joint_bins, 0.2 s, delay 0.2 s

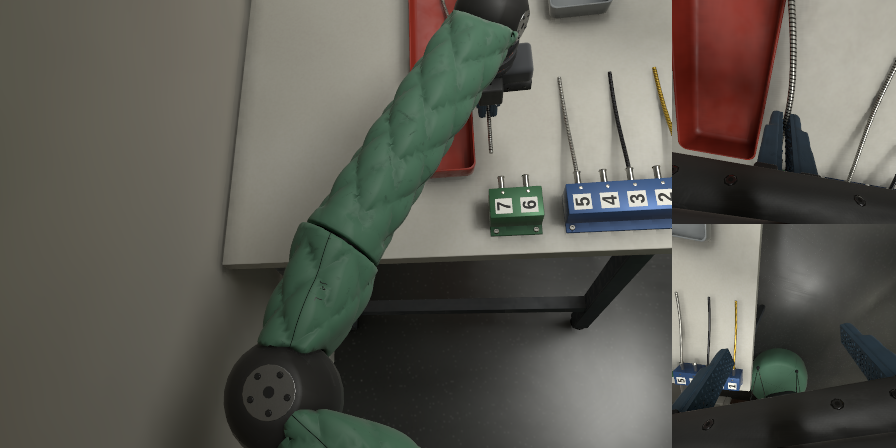R joints 107 43 -93 89 -78 99 -133, 851 -253 1079, 0 0 -100, 0 -100 0, 110. L joints 94 35 -94 87 92 -88 31, 882 144 892, 1 0 -100, -36 -93 0, 5. Torso joints 543. Camera 443 361 1672, 42 8 -91, -33 -92 -23

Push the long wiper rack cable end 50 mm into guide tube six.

128 128 128 128 128 128 128 255 127 127 125 133 127 131 134 0 128
